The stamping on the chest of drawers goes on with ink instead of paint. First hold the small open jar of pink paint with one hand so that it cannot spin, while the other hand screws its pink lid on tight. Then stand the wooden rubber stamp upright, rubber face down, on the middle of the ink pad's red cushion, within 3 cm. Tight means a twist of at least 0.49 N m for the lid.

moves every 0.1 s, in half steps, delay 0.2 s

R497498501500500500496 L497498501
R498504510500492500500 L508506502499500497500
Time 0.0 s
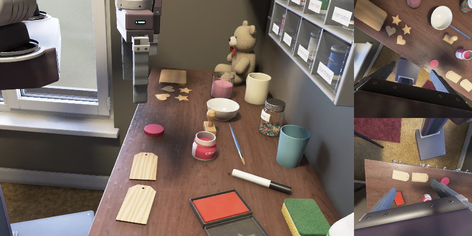C527 R482558393500600500470500595110e432453408 L482563483500600500530500404110e427464495

R500512522500478500491 L523520502497502492482
R506524543500452500500 L544536505498504486500
R510538567500422500496 L565550509497506479500
R510550582500404500500 L576556512498508472500
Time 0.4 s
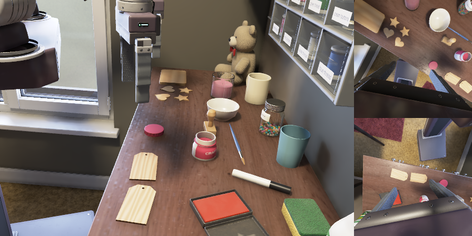C527 R482561398500600500453500588101e434453409 L487567483505600499528497404092e430466495

R512552587501398498496 L577556515497508470500
R511552589503398499500 L566548514498506472500
R511554589503398499495 L549536512500504478500
R511554589503400499500 L530520507501502485500
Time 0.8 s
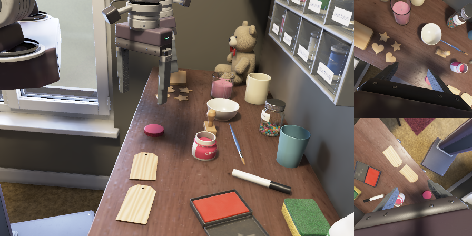C527 R485573415499600499406500534093e443457415 L503579486524597496522491403092e437473496

R511552589503400499494 L512506503
R512554587503398499500
R510556587503398499500
R510562578503398499500
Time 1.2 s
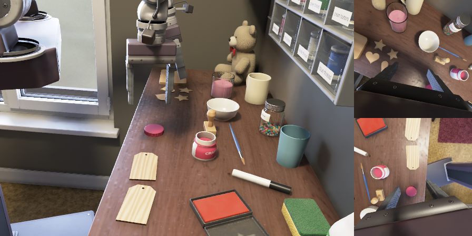C527 R488585434499600499408499461082e454464425 L507582487530595496521490403092e439475496

R508572562503398499500
R504566537503416499500
R501550516503444499500
R498528504501470498500
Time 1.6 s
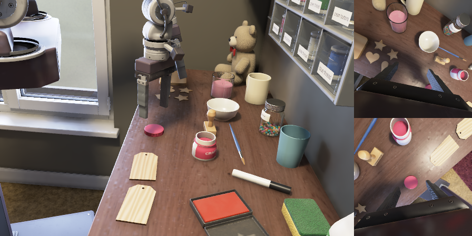C527 R490599447499600499456499410082e462475436 L507582487530595496520490403092e439475496

hold
R498500499501498498500
L497500501
R499500502500500500496
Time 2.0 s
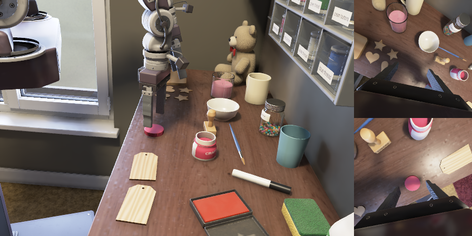C527 R490603448500600499468499405082e464477437 L507582487530595496520490403092e439475496

R499506502
R500514500
R498526499501500498500
R497538501
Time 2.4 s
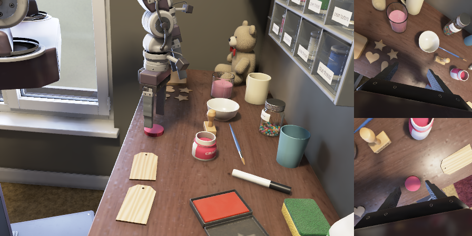C527 R490605448500600499468499405078e465479437 L507582487530595496520490403092e439475496

R497538501
R500528500502500501460
R500514500503500499460
R500506500501500498460
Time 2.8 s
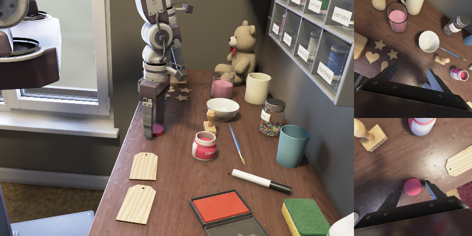C527 R490612448500600500468500405056e469485439 L507582487530595496520490403092e439475496

R499506502500500500490
R499506502500500500490
R500496500501500498490
R501482498
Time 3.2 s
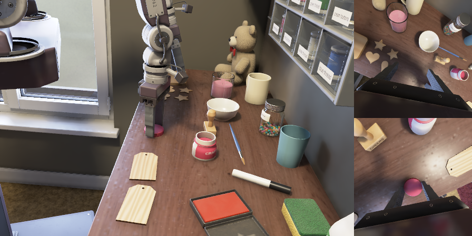C527 R490612448500600500468500405055e469485439 L507582487530595496520490403092e439475496

R504454495
R506424492
R518414482499500497500 L493500486499506497500
R535418468498502495500 L492508465501514494500
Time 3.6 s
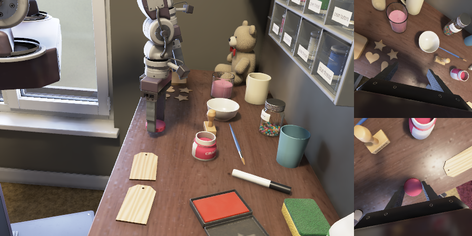C527 R491603447501600501469501405055e465478436 L507582487530595496520490403092e439475496

R555440453496502494500 L493514441502526487500
R570466440496500494500 L490518418501536483500
R577486435496500494500 L488518404501540479500
R580496434497500492500 L488514399502540477500
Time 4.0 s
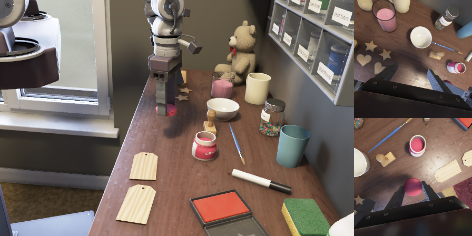C527 R502591438505600499468501405055e462472428 L506585475536593491502490401092e438475491

R577506437495500491500 L488510399501538474500
R570516440495500491500 L486506398498538472500
R552524456497500492500 L488504395497536470500
R532526475 L490502396496536467500
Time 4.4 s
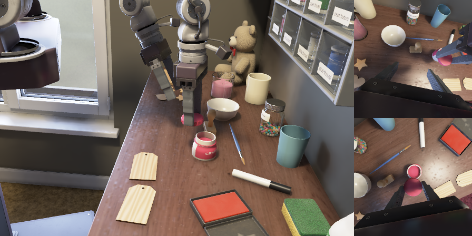C527 R519592424509600497468500405055e469478421 L504588454549585480472494404092e437477482

R513520491498500495500 L499510409492530465500
L510522423487522463500
L526540441483514465500
L545558457483506470500
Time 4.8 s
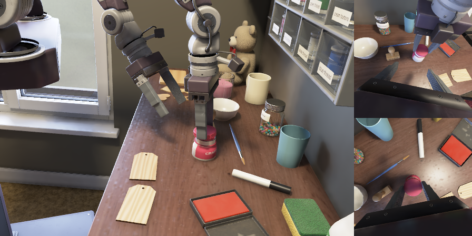C527 R523596421512599497468501405055e472482419 L504591434563570465451499413092e438485472

L545562470486502478500
L534552481489500486500
R497498501 L518532491494498490500
hold
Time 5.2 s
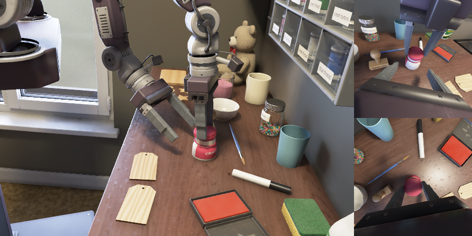C527 R523597421512599497468501405055e472482419 L513603427572555457448500414092e445506467

L499500502
hold
hold
hold
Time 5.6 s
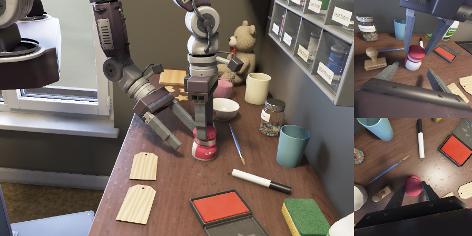C527 R523596421512599497468501405055e472482419 L514605426573553457449500414092e445509467

hold
R496496503
L496496503
hold
R497498501 L499498502
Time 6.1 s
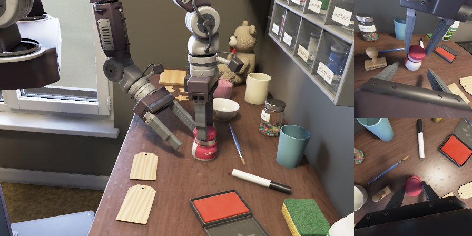C527 R523596421512599497468501405055e472481419 L514605426573553457449500414092e445509467

hold
L500500500500500500496
L512502493497500496500
L526508483496502494500
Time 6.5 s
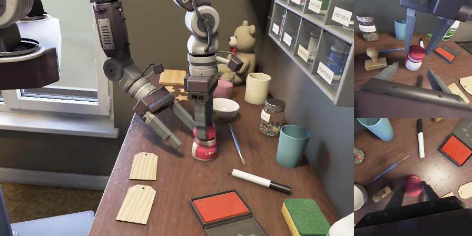C527 R523596421512599497468501405055e472481419 L514605426573553457449500414092e445509467

L542516476495502491500
L549520472494500493500
L540514477
L522508486
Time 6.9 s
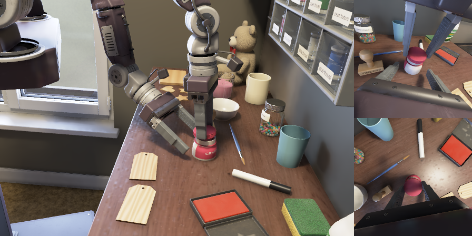C527 R523596421512599497468501405055e472481419 L521608422575548455449500414088e447519467

L509502495501500498500
hold
hold
L497498501500500500460
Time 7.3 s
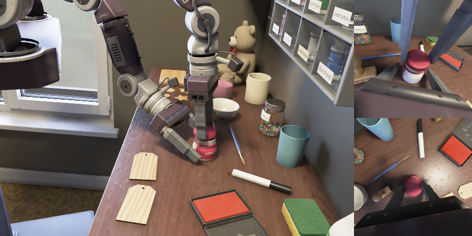C527 R523596421512599497468501405055e472481419 L526610419576547455449500414088e447522467

L497498501500500500460
L497498501500500500460
L497498501500500500460
R497500501 L497498501500500500490
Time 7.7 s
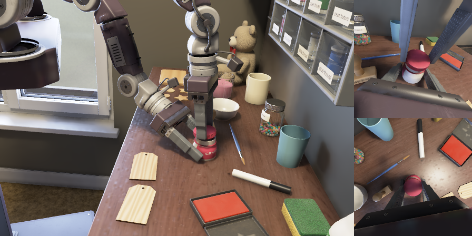C527 R523596421512599497468501405055e472481419 L526610419576547455449500414060e447522467

R497506501499500502500 L497498501500500500490
R497510501 L497498501500500500490
R503506499
R508500497
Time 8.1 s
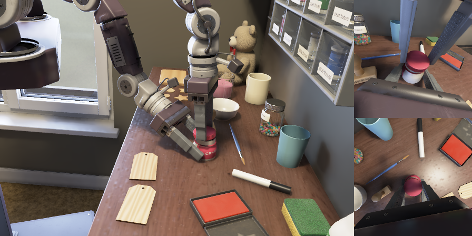C527 R523598421511599496468500405055e473483420 L526610419576547455449500414061e447522467

R507500499501500503500
R504502502502500505500
R502504501501500507500
R498504499503500508500
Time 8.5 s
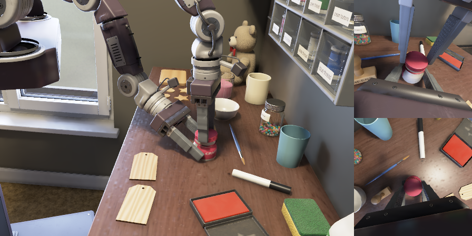C527 R524599421508600497468500405055e474485419 L526610419576547455449500414061e447522467

R497504501505500509500
R495502502505500509500
hold
R495502502501500503500
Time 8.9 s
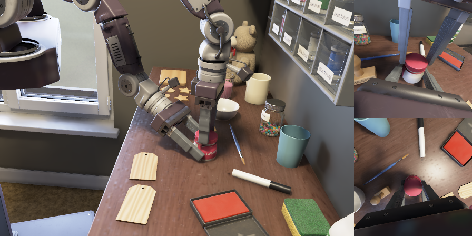C527 R524599421501600499468500405055e476488418 L526610419575548455449500414061e447522467

hold
hold
hold
hold
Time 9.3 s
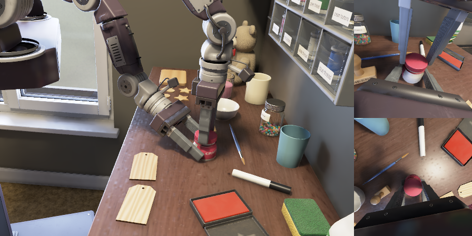C527 R524599421500600500468500405055e476489418 L526610419576548455449500414061e447522467

hold
R497502501500526500500
R497502501500558500500
R497504501500584500500
